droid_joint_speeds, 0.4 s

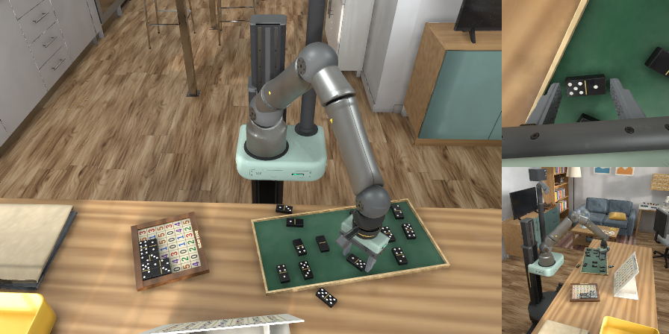R joints -32 37 -6 94 5 49 68, 529 262 32, 0 0 -100, -68 -73 0, 61. Torso joints 410. Base. Camera 1161 41 912, -75 -7 -66, -7 100 -3

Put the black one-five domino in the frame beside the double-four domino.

[0.00, 0.01, 0.00, 0.01, 0.00, -0.02, 0.00, 0.45, 0.000, 0.000, 0.000, 0.000]
